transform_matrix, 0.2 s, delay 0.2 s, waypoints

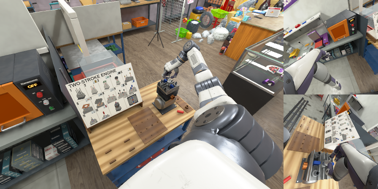R 450 -641 279, 0 0 -100, 58 81 0, 8, tips 17 30 107, 18 63 108, 6 44 74, -10 40 66, -22 39 60. L 395 466 514, 0 -17 -98, -100 -1 0, 96, tips 15 12 123, 21 -106 124, 4 -106 125, -13 -107 122, -28 -104 102. Base. Head -44 47. Camera 107 -56 825, 49 -48 -73, -70 -72 0
right matrix: -0.813 0.583 -0.003 0.450 0.583 0.813 -0.001 -0.641 0.002 -0.002 -1.000 0.279; gripper: 0.008; thumb: 0.017 0.030 0.107; index: 0.018 0.063 0.108; middle: 0.006 0.044 0.074; ring: -0.010 0.040 0.066; little: -0.022 0.039 0.060
left matrix: 0.005 -1.000 0.002 0.395 -0.985 -0.006 -0.173 0.466 0.173 -0.001 -0.985 0.514; gripper: 0.096; thumb: 0.015 0.012 0.123; index: 0.021 -0.106 0.124; middle: 0.004 -0.106 0.125; ring: -0.013 -0.107 0.122; little: -0.028 -0.104 0.102
base: 0.000 0.000 0.000
head: -0.770 0.819

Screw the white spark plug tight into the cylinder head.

right matrix: -0.811 0.585 -0.003 0.450 0.585 0.811 -0.003 -0.641 0.001 -0.004 -1.000 0.273; gripper: 0.007; thumb: 0.017 0.033 0.107; index: 0.018 0.061 0.108; little: -0.021 0.039 0.059
left matrix: 0.003 -1.000 0.002 0.395 -0.985 -0.004 -0.170 0.466 0.170 -0.001 -0.985 0.514
head: -0.762 0.820
